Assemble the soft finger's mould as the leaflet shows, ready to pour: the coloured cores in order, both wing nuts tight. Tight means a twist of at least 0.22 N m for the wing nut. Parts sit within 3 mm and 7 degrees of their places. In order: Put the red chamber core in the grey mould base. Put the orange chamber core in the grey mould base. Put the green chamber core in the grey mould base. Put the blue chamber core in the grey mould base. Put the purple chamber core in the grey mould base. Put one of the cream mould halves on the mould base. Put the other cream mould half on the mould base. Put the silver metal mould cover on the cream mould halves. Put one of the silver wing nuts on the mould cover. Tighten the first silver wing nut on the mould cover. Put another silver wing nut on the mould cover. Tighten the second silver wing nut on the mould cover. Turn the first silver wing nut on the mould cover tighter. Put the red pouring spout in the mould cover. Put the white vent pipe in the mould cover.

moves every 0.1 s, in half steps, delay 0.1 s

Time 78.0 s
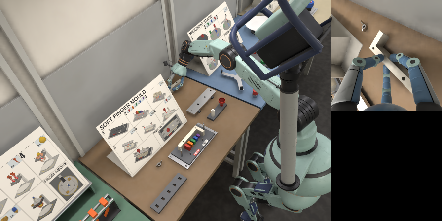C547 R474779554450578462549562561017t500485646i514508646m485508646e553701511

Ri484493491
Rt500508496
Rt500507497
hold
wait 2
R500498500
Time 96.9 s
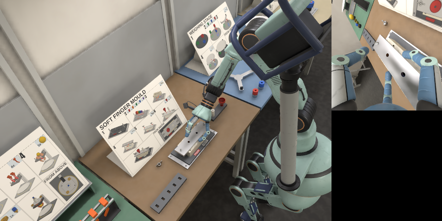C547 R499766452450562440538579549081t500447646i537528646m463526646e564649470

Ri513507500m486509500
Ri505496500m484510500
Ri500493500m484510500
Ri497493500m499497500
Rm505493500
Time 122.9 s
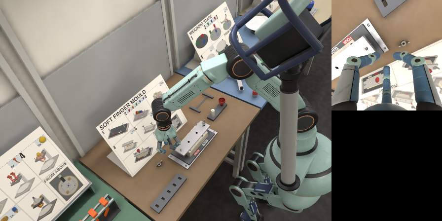C547 R469764435500600500403500525036t500474647i522513647m478513647e544657445

R466512479498556501500
R472516482498552501500
R477520482498544501500
R479534484500528500500
R480546486501510502500
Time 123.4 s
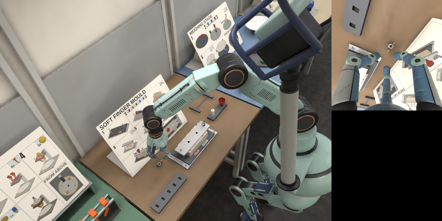C547 R461768429500600500427500569036t500474647i522513647m478513647e537665441

R485546492
R495536497
R497520500
R500508500
R500502500
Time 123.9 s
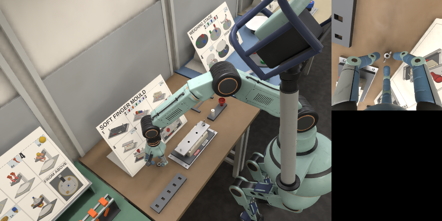C547 R457778427500600500430499572036t500474647i522513647m478513647e532671439

hold
hold
R500516503500502500500
R498530504
R498534501
R500528500
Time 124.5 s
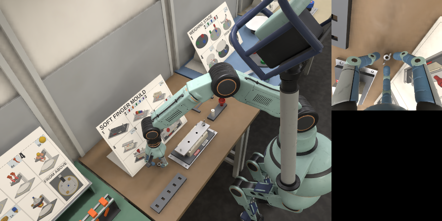C547 R457781427499600500431499572036t500474647i522513647m478513647e531673439

R500514500
hold
hold
Rt500506500i496498500m504497500
hold
Rt500506500i496497500m505497500
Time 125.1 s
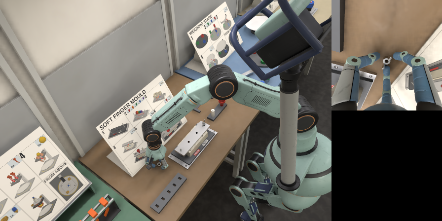C547 R457785427499600500431499572034t500475647i522513647m479512647e530674439

Rt500506500i495497500m505498500
Rt500506500m505498500
Rt500506500i495498500m505497500
Rt500506500i495497500m505497500
Rt500500499i495497500m500499500
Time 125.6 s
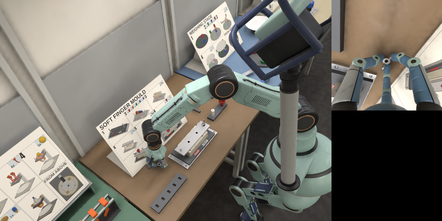C547 R457785427499600500431499572018t500484647i516509647m485509647e530674439

R500504500i495496499
Ri494496499
Rt500507498i496497498m506497498
Rt500512496i491495495m512493494
Rt500516493i486492491m518490490
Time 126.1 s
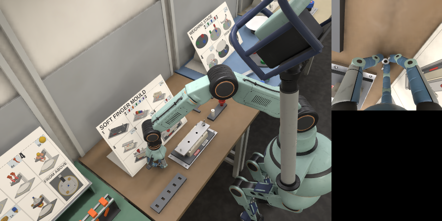C547 R457785427499600500431499572015t500483647i511507647m486508647e530674439

Rt500515493i485491490m518489489
Rm518488489
Rm517488490
hold
hold
hold
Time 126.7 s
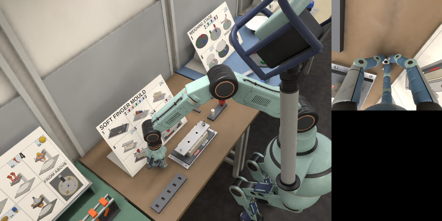C547 R457785427499600500431499572012t500486647i510506646m487508647e530674439

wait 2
Ri486492491m516487489
R500498500
R500490500
R504474502
R510452502
R526438507500496500500
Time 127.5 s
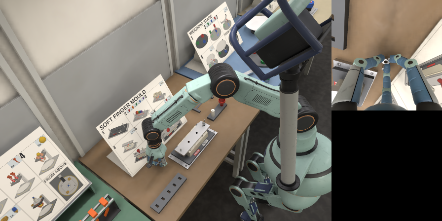C547 R458781427499600500431499572012t500486647i510506646m487508647e531673439

R551434514500492500500
R571440519500490500500
R579452522499488498500t499514493i487493492m516487490
R576466522500490497500
R569474520502492499500
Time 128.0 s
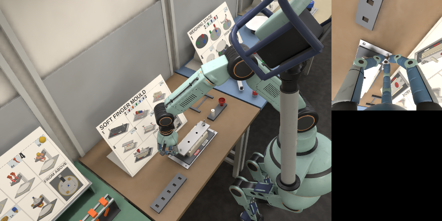C547 R474765432499600500425499566012t500486647i510506646m487508647e545656443

R553484516500492500500
R537498510499494498500
R521506506500496497500
R508506504
R503502500
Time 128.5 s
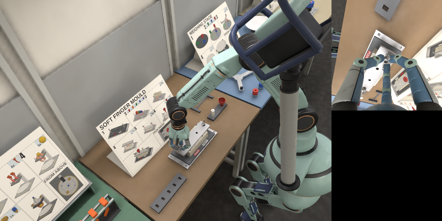C547 R485763435499600500421499562012t500486647i510507646m487508647e555649446

hold
Rt499514493i488493493m516486489
R500500500
hold
hold
R496498498
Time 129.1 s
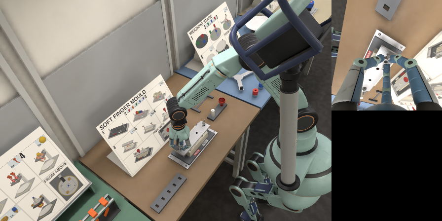C547 R485763435499600500421499562012t500486647i510507646m486507647e555649446

R492498496
R493504498t499515493i489493494
R497510500t499515493
R500512500t499515493
R500510500t499515493
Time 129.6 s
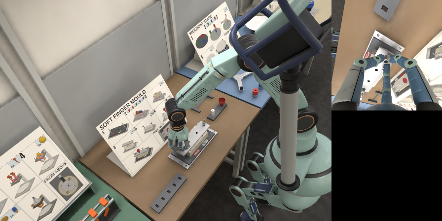C547 R484765435499600500421499562012t500486647i510507646m487507647e554650446

R500510500t499515493m517486489
R500510500t499515493
Rt499515493i490493494
Rt499515492
Rt499515492
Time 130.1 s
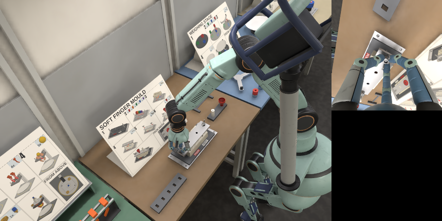C547 R484767435499600500421500562012t500485647i510506646m487507647e553651446

Rt499515492
Rt499515492
R500504500t498515492
R500506500t499511494i492495496m513489492
Rt500504499i497498499m504496498
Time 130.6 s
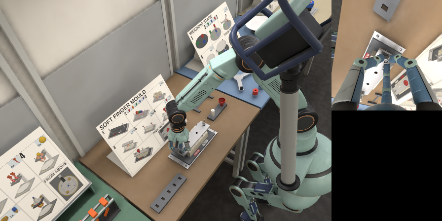C547 R484767435499600500421499562012t500486647i510506646m487507647e553651446

Rt500499500i501501500m499500500
Rt500497500i503502500m497502500
Rt500495500i504502500m495502500
Rt500484499i516509499m485508499
hold
Rt500490499i511506500m491505500
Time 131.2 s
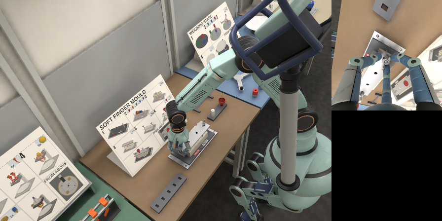C547 R484767435499600500421499562033t500474647i519512646m478512647e552651446

Rt500498500m498502500
hold
hold
hold
R494492508
R488486513
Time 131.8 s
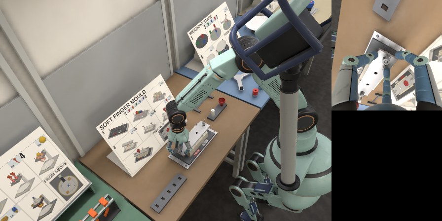C547 R484767435499600500421499562046t500469647i526516647m473516646e552651446

R481490505
R476498494
R471500493
R472500500
R475500511
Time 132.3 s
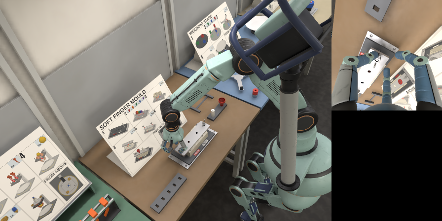C547 R478765435500600500421500562047t500468647i526516647m473516646e550653446

R477500519
R485500526t500503499
R495502528t500504499
R506502529t500505498
R515500527t500505499
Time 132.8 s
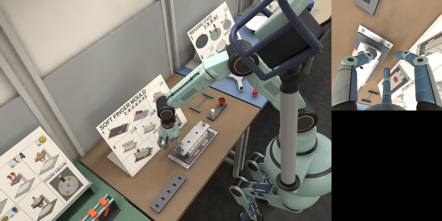C547 R474766441499600500421500562048t500467647i526516647m473516646e547655447

R522500520t500504499
R529500512t500502500
R530502501
R529502491t500498501
R523502483t500496501
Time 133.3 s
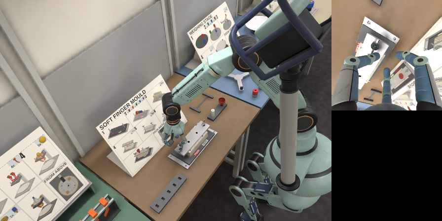C547 R480766444499600500422499562043t500474645i526516647m473516646e551652449

R516500476t500495501
R507500471t500494502
R497500471t500493502
R488500473
R480500480t500495501
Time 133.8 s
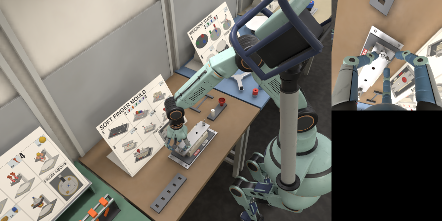C547 R483766437499600500421499562046t500469647i526516647m473516646e553651447

R474502488
R471502496t500499500
R471500506t500501499
R476500515t500503499
R482500523t500505499
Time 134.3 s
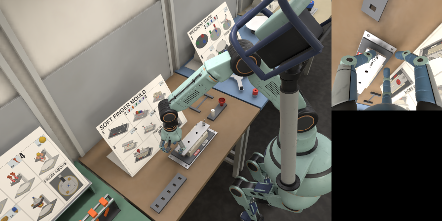C547 R476766436500600500421500562050t500463648i526516647m473516646e548654445

R489500527t500506499
R499500530t500507499
R512500529t500508498
R521500524
R527502517
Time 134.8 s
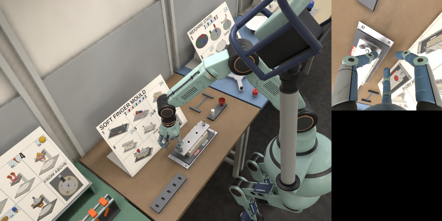C547 R475766443499600500422499562045t500471646i526516647m473516646e548655448

R529502504
R530502495t500498501
R525500487
R519500479t500495502
R512502474t500494502
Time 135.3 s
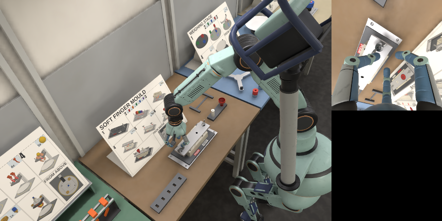C547 R482766442499600500421499562043t500474645i526516647m473516646e552651449

R502502472t500493502
R491500474t500494502
R482500476t500495501
R476500484
R472500492
